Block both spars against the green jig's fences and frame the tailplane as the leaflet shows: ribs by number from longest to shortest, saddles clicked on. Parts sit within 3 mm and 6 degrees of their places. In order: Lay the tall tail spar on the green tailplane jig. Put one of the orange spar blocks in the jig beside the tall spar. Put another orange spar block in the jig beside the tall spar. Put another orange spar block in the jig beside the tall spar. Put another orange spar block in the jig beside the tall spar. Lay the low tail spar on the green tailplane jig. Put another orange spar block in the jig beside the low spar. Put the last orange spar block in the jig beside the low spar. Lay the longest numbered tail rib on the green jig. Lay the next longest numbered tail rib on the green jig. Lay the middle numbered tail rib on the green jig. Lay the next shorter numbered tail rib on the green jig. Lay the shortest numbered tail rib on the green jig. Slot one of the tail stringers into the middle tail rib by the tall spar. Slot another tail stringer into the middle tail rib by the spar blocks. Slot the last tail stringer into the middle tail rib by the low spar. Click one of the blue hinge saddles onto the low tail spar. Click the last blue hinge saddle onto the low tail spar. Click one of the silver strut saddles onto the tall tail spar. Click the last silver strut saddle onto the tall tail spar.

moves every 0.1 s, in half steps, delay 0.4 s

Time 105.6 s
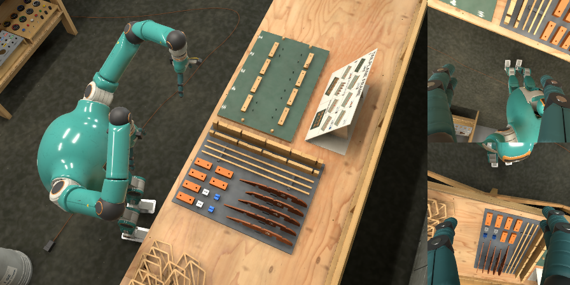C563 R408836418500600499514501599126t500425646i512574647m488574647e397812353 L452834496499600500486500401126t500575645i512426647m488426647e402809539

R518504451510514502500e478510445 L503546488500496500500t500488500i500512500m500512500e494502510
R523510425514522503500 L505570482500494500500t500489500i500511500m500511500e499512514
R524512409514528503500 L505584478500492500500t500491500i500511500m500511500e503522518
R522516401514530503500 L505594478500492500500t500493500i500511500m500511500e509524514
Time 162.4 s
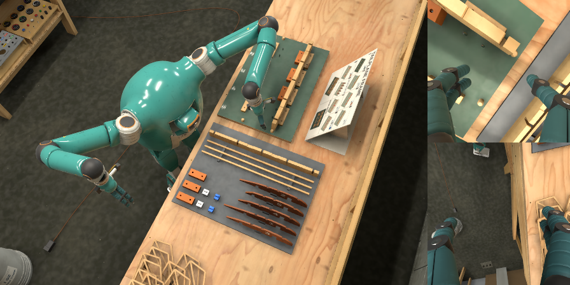C563 R384860382505600498584495446126t500425646i512574647m488574647e322835416 L534893483525597504510501401087t500553645i512448647m488448647e539822551

L419500424498466500500
L417500428498468500500
L417500432500468502500
L419500434500468502500
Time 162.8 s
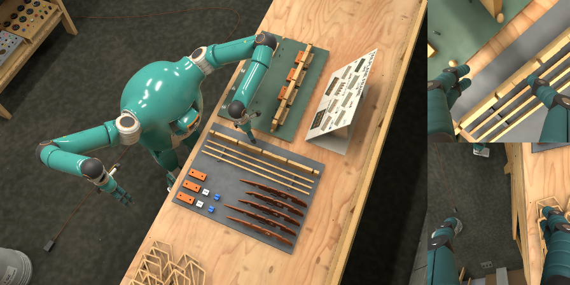C563 R384860382505600498584495446126t500425646i512574647m488574647e322835416 L516893462523597511538501408087t500553645i512448647m488448647e535816523

L419502438498470500500
L418504442498470500500
L420506449500472500500
L422508451500472500500e434510443
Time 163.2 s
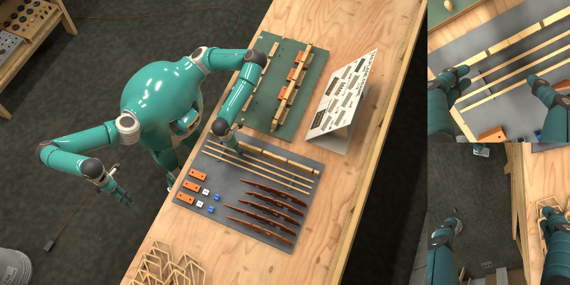C563 R384860382505600498584495446126t500425646i512574647m488574647e322835416 L498893447520597516560501420087t500553645i512448647m488448647e524814501

L426512453498474500500e434514447
L430516455498476500500e440520453
L434522459500478502500e446526458
L440530463500478502500
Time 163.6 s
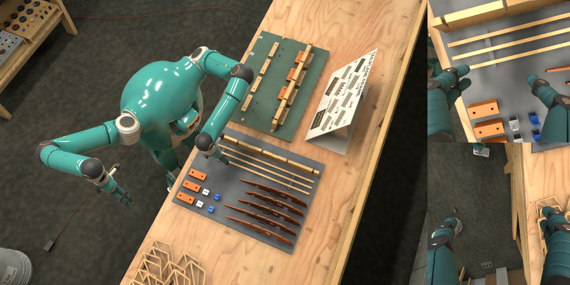C563 R384860382505600498584495446126t500425646i512574647m488574647e322835416 L483894435517597520575501434087t500553645i512448647m488448647e510816484

L453532470498482500500
L467534479498488500500
L482534489
L494526498
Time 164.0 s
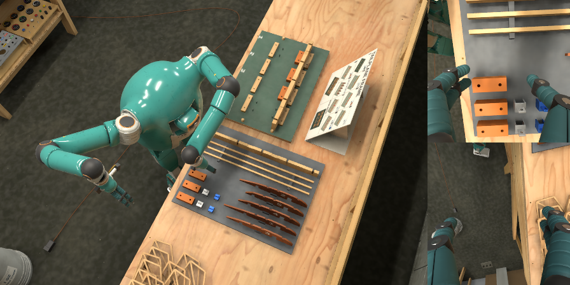C563 R384860382505600499584495446126t500425646i512574647m488574647e322835416 L465898424512597523587501451087t500553645i512448647m488448647e496820473

L498514500
hold
hold
hold
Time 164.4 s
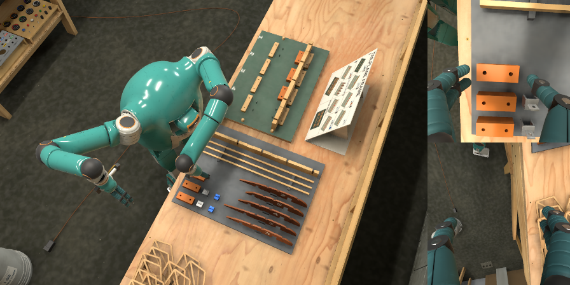C563 R384860382505600498584495446126t500425646i512574647m488574647e322835416 L459905420511597524591500458087t500553645i512448647m488448647e489826468

L500514498500498500500
L500526498500498498500
L500526498
L500518500
L500512500
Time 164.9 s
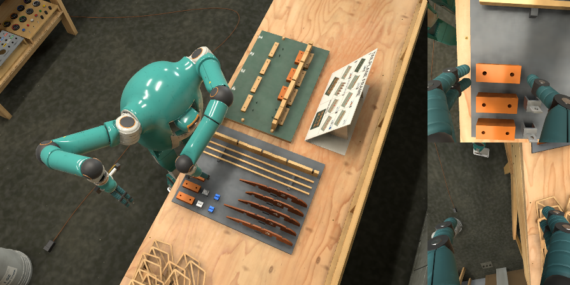C563 R384860382505600498584495446126t500425646i512574647m488574647e322835416 L459906420511597523591500458087t500553645i512448647m488448647e489827467

hold
L500500500
hold
Lt500494500i500504500m500504500
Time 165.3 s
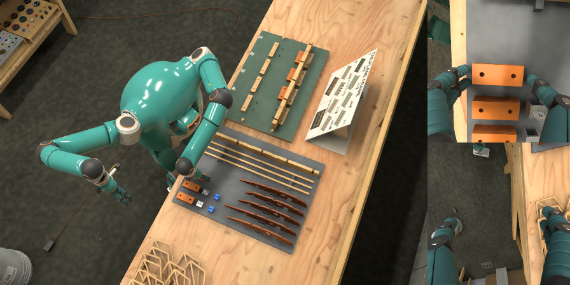C563 R384860382505600498584495446126t500425646i512574647m488574647e322835416 L459911420511597524591500458087t500553645i512448647m488448647e489830466

Lt500493500i500505500m500505500
Lt500495500i500505500m500505500
Li500505500m500505500
Li500505500m500505500
Lt500503500i500501500m500501500
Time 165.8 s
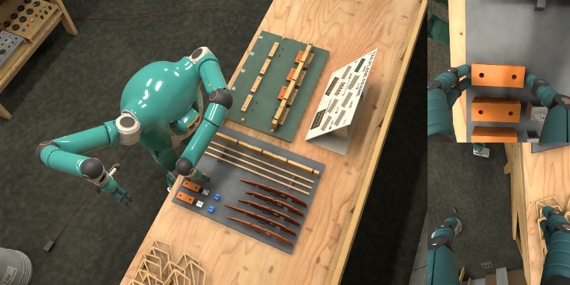C563 R384860382505600498584495446126t500425646i512574647m488574647e322835416 L459912420511597523591500458086t500552645i512449647m488449647e489830466

Lt500491500i500507500m500507500
Lt500478498i500515499m500515499
Lt500471495i500522497m500522497
hold
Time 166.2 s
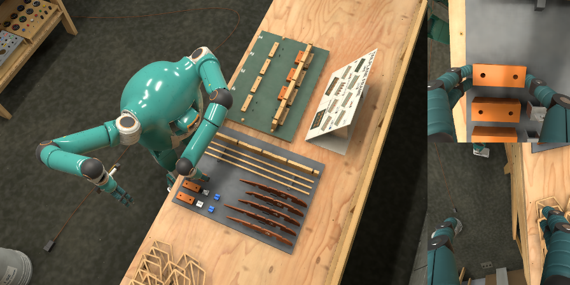C563 R384860382505600498584495446126t500425646i512574647m488574647e322835416 L459912420511597523591500458076t500548646i512455647m488455647e489830466

Li500523497m500523497
Lt500478497i500519498m500520498
Lt500481497i500517498m500517498
L500492500t500484499i500515499m500515499
L500484502t500485499
L508470506500504500500i500514499m500514499
L517460515500508500500
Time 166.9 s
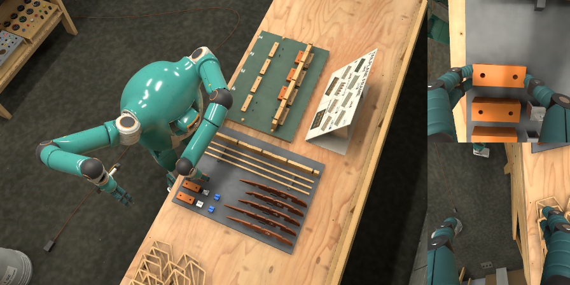C563 R384860382505600498584495446126t500425646i512574647m488574647e322835416 L459912420511597523591500458072t500545645i512456647m488456647e489830466

L537458530500518500500
L556464544500528500500t500483498
L568470555500532500500
L574478559500534500500
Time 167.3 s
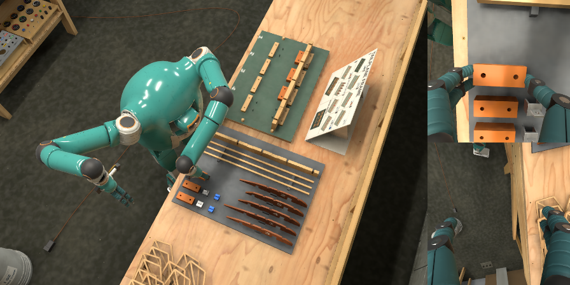C563 R384860382505600498584495446126t500425646i512574647m488574647e322835416 L460907421512597523590500457073t500546646i512457647m488456647e490828467

L574486559502536500500
L573492561502536498500
L573494561500536498500
L573496561500536500500e557484570
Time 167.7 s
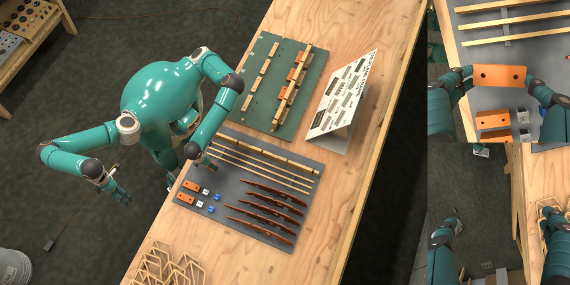C563 R384860382505600498584495446126t500425646i512574647m488574647e322835416 L472900431516597520579499439073t500546645i512456647m488456647e501819476

L571498563502536500500
L571498563502536500500t500484499
L571500565502536498500
L571500565500536498500
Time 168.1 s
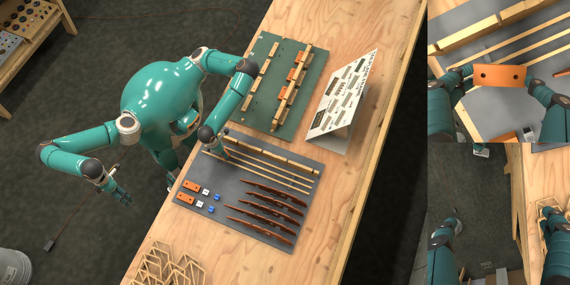C563 R384860382505600499584495446126t500425646i512574647m488574647e322835416 L489898445521597514559499419073t500546645i512456647m488456647e515815490

L571500565500536500500
L571500565502536500500e538508604
L569500567502534498500
L567498567500534498500
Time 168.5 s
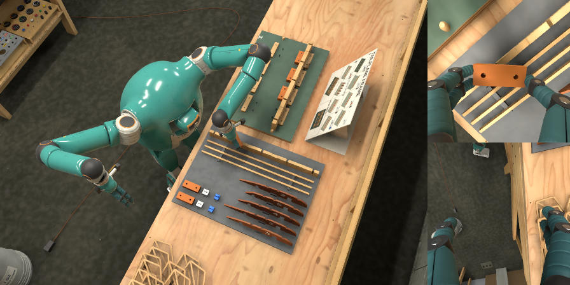C563 R384860382505600499584495446126t500425646i512574647m488574647e322835416 L504898459524597509535499406073t500546646i512457647m488456647e528814508

L567500569500536500500
L569500569502536500500
L567502569502536500500
L565502567500536498500
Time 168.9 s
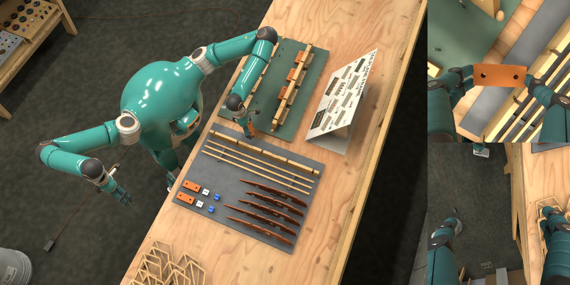C563 R384860382505600498584495446126t500425646i512574647m488574647e322835416 L519898474526597502508500400073t500546646i512457647m488456647e537816531

L559504561500532498500
L554506554502528500500
L544510544502524500500
L535514534500518498500
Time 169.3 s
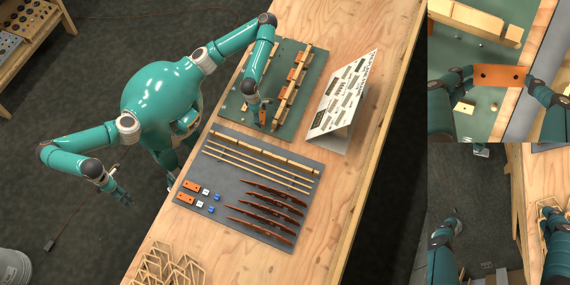C563 R384860382505600498584495446126t500425646i512574647m488574647e322835416 L534898489525597495481499402073t500546646i512457647m488456647e539824558

L521518521500510498500
L508518508500506500500
L502512502
hold
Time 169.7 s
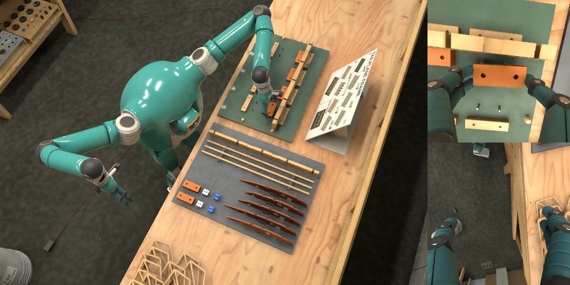C563 R384860383505600498584495446126t500425646i512574647m488574647e322835416 L545900500523597490462500408073t500546646i512457647m488456647e534833578

hold
hold
L504504496
L510508492
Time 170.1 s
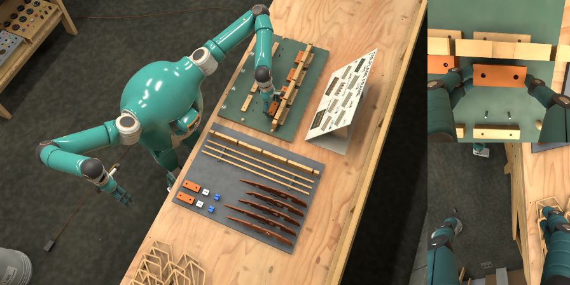C563 R384860382505600498584495446126t500425646i512574647m488574647e322835416 L547903502523597489458500409073t500546646i512457647m488456647e533835582

L510512492500500502500
L506514494
L502516498
L500516500
L500518500e500494492
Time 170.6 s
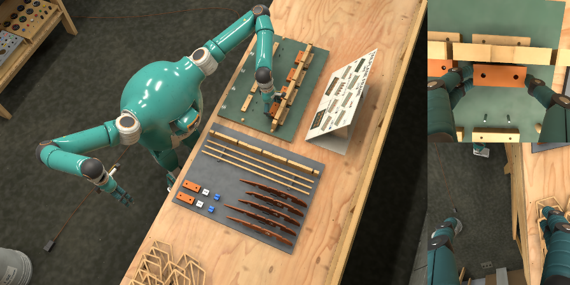C563 R384860383505600498584495446126t500425646i512574647m488574647e322835416 L547904501523597489458500409073t500546646i512457647m488456647e533835581

L500516500e500492492
L500508498500500500500e502500496
L500504500
hold
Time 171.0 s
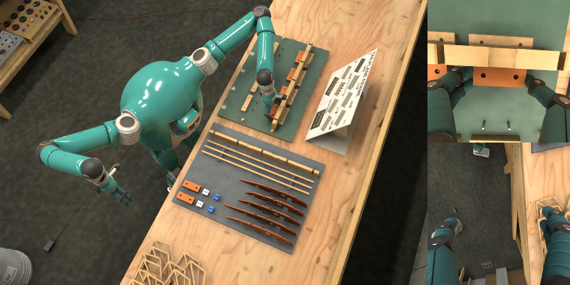C563 R384860382505600498584495446126t500425646i512574647m488574647e322835416 L548908500523597489458499409073t500546646i512457647m488456647e534835579

hold
L500502500t500491500i500507500m500507500
Lt500501500i500501500m500501500
L500500498t500502500i500499500m500498500
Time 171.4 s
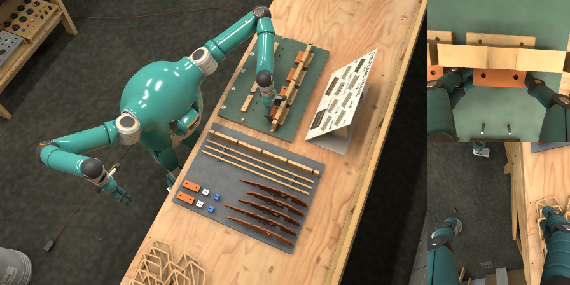C563 R384860383505600498584495446126t500425646i512574647m488574647e322835416 L548910500523597489458500409073t500546646i512457647m488456647e534834578

L500496498t500503500i500497500m500497500
L498484498t500503500i500496500m500496500
L498470500t500504500i500494500m500494500
L500470500
L500478502m500497500
L500488500
hold
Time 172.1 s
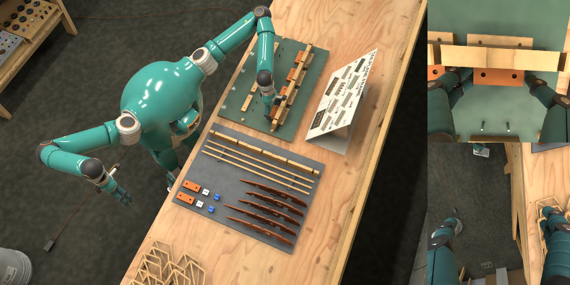C563 R384860382505600498584495446126t500425646i512574647m488574647e322835416 L548908500522597489458500409079t500550646i512453647m488453647e534834579

hold
hold
L500478500t500490500i500508500m500508500
L498456494t500486500i500512500m500512500
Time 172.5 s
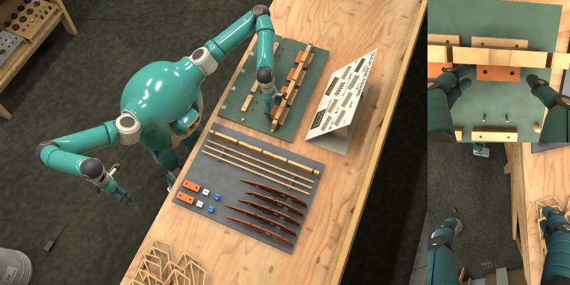C563 R384860383505600498584495446126t500425646i512574647m488574647e322835416 L548903500522597489458499409086t500552646i512449647m488449647e533834580

L491448474502500504500i500512500m500512500
L484454449506500506500t500494500i500512500m500512500
L481468427508500508500i500512500m500512500
L478484417508500510500t500493500i500512500m500512500e522460401
L474494413506500510500t500489500i500512500m500512500e516464397
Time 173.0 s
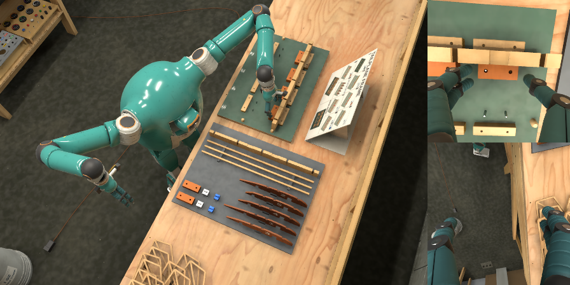C563 R384860382505600498584495446126t500425646i512574647m488574647e322835416 L548900500522597489458499409078t500547646i512452647m488452647e533833580

L474496409506500508500t500488500i500511500m500511500e512472396
L474502411506500510500t500488500i500506500m500505500e508482394
L476506415508500510500t500494500i500504500m500504500e502490398
L477508419506500508500t500499500
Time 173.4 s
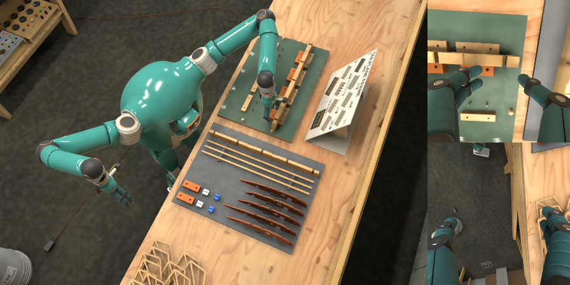C563 R384860382505600498584495446126t500425646i512574647m488574647e322835416 L544891485516598494458501409052t500538646i512469647m488469647e538825563

L477512423506500508500t500495498i500505499m500505499
L479516433504500508500t500498500i500501500m500501500
L482524443504500506500
L488530457502500504500i500498500
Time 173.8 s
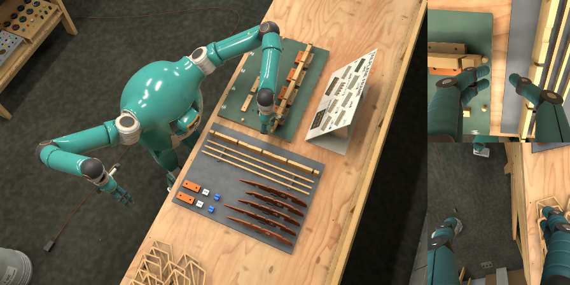C563 R384860382505600498584495446126t500425646i512574647m488574647e322835416 L539891466509600499458503409028t500524646i512478647m488478647e540821540

L491532472502500504500m500499500
L497528484
L500522494
L500514500
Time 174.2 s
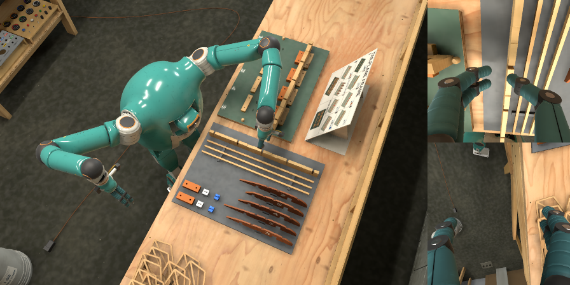C563 R384860382505600498584495446126t500425646i512574647m488574647e322835416 L535894452504600503458504409023t500521645i512481646m488481646e539823522

hold
hold
hold
L500514498
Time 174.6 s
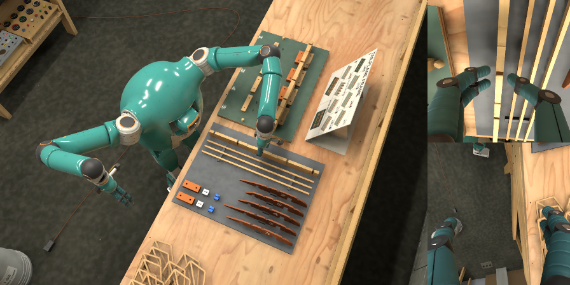C563 R384860382505600498584495446126t500425646i512574647m488574647e322835416 L533901447501600504458505409025t500522646i512479646m488480647e539826516

L498530498
L498532498e500506494
L500524500
L500510500
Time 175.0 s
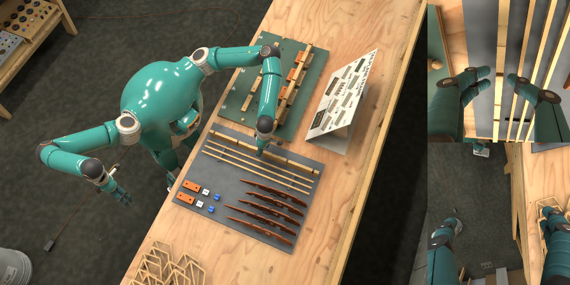C563 R384860382505600498584495446126t500425646i512574647m488574647e322835416 L533902447502600504458504409025t500522646i512479646m488480647e539827517

hold
L500500500
hold
Lt500495500i500504500m500504500
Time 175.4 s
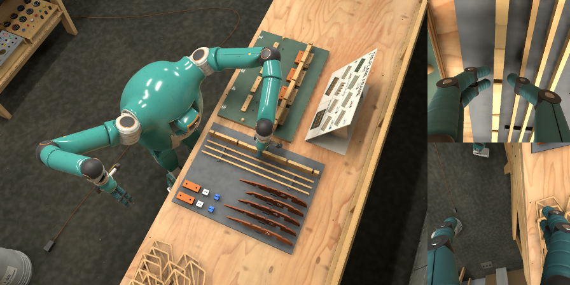C563 R384860382505600498584495446126t500425646i512574647m488574647e322835416 L533908447502600504458504409025t500522646i512479646m488480647e539828515

Lt500494500i500505500m500505500
Lt500494500m500505500
Lt500494500i500505500m500505500
Lt500495500i500505500m500505500
Li500505500m500505500
Lt500495498i500503499m500503499
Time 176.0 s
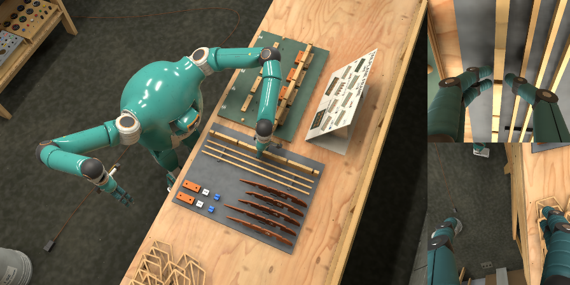C563 R384860382505600498584495446126t500425646i512574647m488574647e322835416 L533908447502600504458504409017t500517646i512483647m488483647e540828515

Lt500486493i500509496m500510495
Lt500478488i500515493m500516492
Lt500481490i500513494m500514493
Lt500481491i500514494m500515494
Lt500480490i500516493m500516493
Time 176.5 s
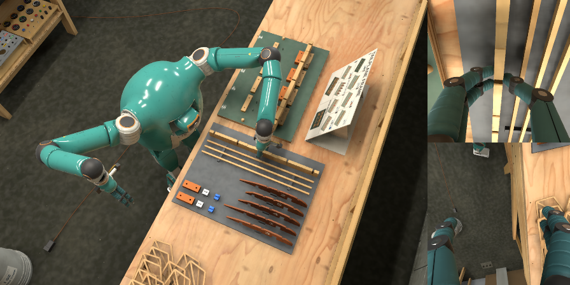C563 R384860382505600498584495446126t500425646i512574647m488574647e322835416 L533908447502600504458504409010t500514646i512487647m488487647e540828515

Lt500479489m500517493
hold
L500496500
L500486500
L500472500
L502454506498504500500
L501442518500508500500
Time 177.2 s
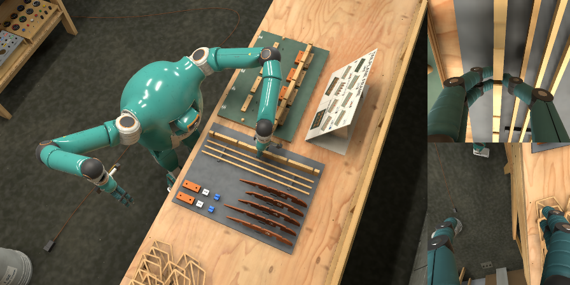C563 R384860382505600498584495446126t500425646i512574647m488574647e322835416 L533908447502600504458504409006t500511645i512487646m488488646e540828515

L502440542500518500500t500480490m500516493
L505444562500526500500
L509454578500532500500
L508466584502536500500
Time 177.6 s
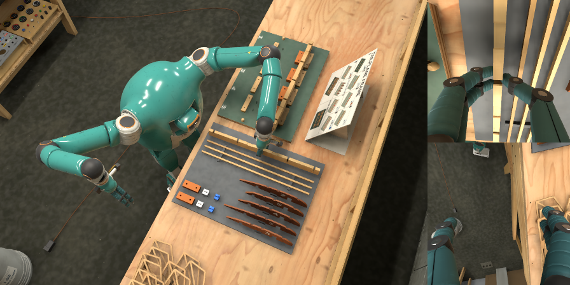C563 R384860382505600498584495446126t500425646i512574647m488574647e322835416 L533903447502600504457504410006t500511645i512487646m488488646e539826517

L508476586502536500500e502496590
L508482586502536500500e496500590
L508488586502538500500e496510590
L508492588502538500500e492516590
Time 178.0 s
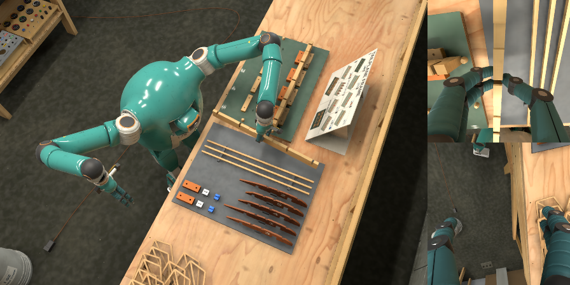C563 R384860382505600498584495446126t500425646i512574647m488574647e322835416 L534891460503600503442504419007t500511645i512487646m488488646e540822531

L508496586502536500500e488520592
L508496586500536500500e482524589
L508498586500536502500e476528589
L508498586502536500500e470526587
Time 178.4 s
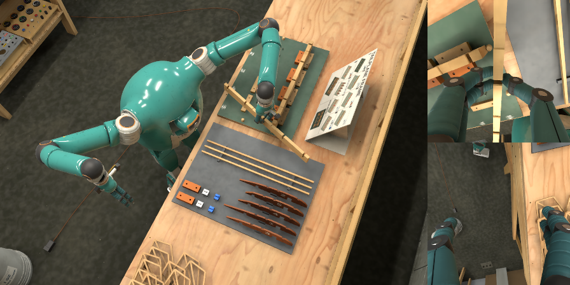C563 R384860382505600498584495446126t500425646i512574647m488574647e321835416 L536887479504600502421504438007t500511645i512487646m488488646e540823551

L506500586502538500500
L508498586502538500500
L508504588502536500500
L508504586502536500500
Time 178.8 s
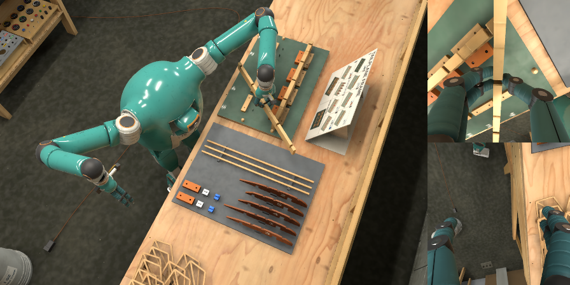C563 R384860382505600498584495446126t500425646i512574647m488574647e321835416 L537886498504600501407504462007t500511645i512487646m488488646e535828572

L508504586502536500500
L508508586502536500500
L508512584500536500500
L507514580500536502500
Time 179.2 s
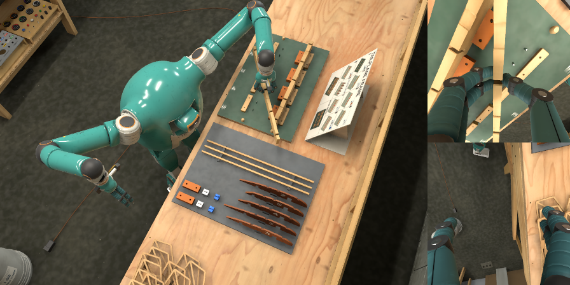C563 R384860382505600498584495446126t500425646i512574647m488574647e322835416 L539886517504600500401504490007t500511645i512487646m488488646e527836590

L507518574502534500500
L507524566502530500500e440518536
L506530552502522500500e445502528
L502534538502516500500e459500518
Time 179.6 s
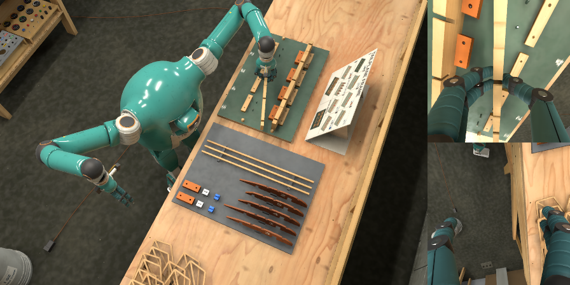C563 R384860382505600498584495446126t500425646i512574647m488574647e322835416 L540888536504600499402504517007t500511645i512487646m488488646e514846605

L501530520500510500500
L502524508
hold
L500504500
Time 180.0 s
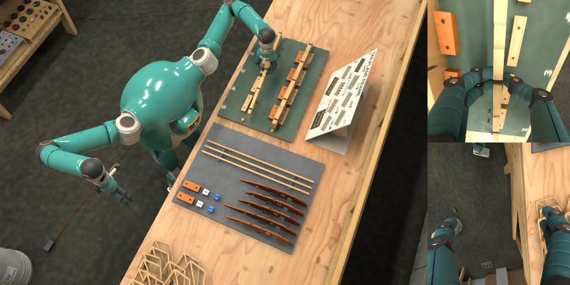C563 R384860383505600498584495446126t500425646i512574647m488574647e322835416 L541893550503600499408503538006t500511645i512487646m488488646e501850612

Lt500481491
hold
hold
L496504498500502496500
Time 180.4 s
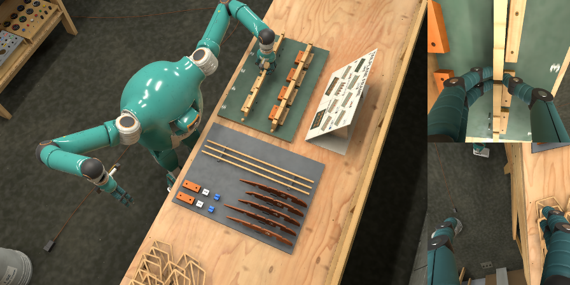C563 R384860383505600498584495446126t500425646i512574647m488574647e322835416 L541899553503600499409503542006t500511645i512487646m488488646e497851614

L494512498498504494500
L496520498
L498522500
L498522500
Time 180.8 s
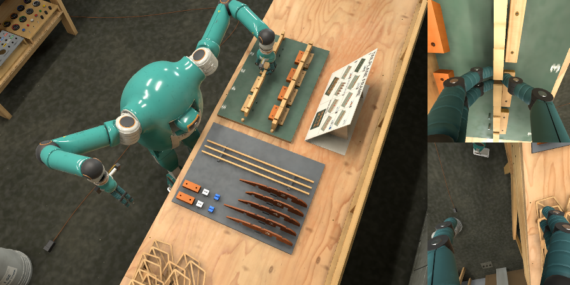C563 R384860383505600498584495446126t500425646i512574647m488574647e322835416 L541899553503600499409504542007t500511645i512487646m488488646e497851614

L500518500
L498512500
L496506502t500482491i500515493m500515493
hold
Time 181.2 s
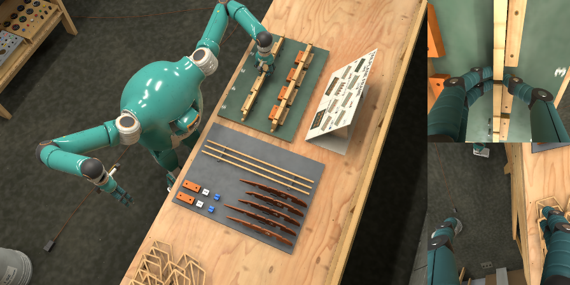C563 R384860383505600498584495446126t500425646i512574647m488574647e322835416 L540903553506600498410506543007t500511645i512487646m488488646e495852615

hold
hold
Lt500491496i500508497m500508497
Lt500501500i500501500m500501500
